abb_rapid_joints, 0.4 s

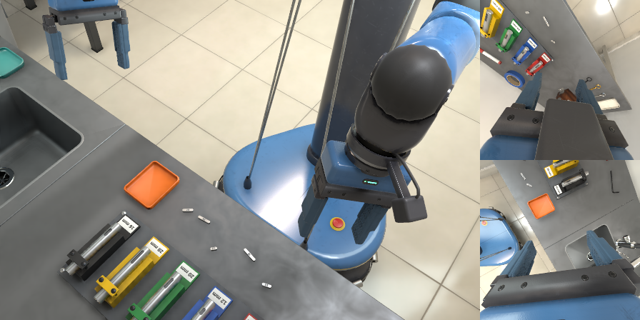R joints 11 3 111 21 -96 99, 514 -224 210, 35 28 -89, 92 -31 26, 94. L joints 4 3 111 2 -96 -145, 512 239 198, 32 -2 -95, -59 78 -21, 65. Torso joints 830. Camera 808 311 738, -46 -35 -82, -62 78 1
T_ROB_R: MoveAbsJ [11.5,3.3,110.7,20.5,-95.9,99.5], vmax, fine, tool0;
T_ROB_R: g_MoveTo 94.0;
T_ROB_L: MoveAbsJ [4.3,3.1,111.0,2.3,-95.7,-145.2], vmax, fine, tool0;
T_ROB_L: g_MoveTo 65.3;
Set_torso [830.2];

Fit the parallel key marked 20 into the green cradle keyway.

T_ROB_R: MoveAbsJ [12.2,3.4,110.5,20.8,-96.1,98.7], vmax, fine, tool0;
T_ROB_L: MoveAbsJ [-6.3,0.3,108.7,2.0,-85.4,-109.8], vmax, fine, tool0;
T_ROB_L: g_MoveTo 46.3;
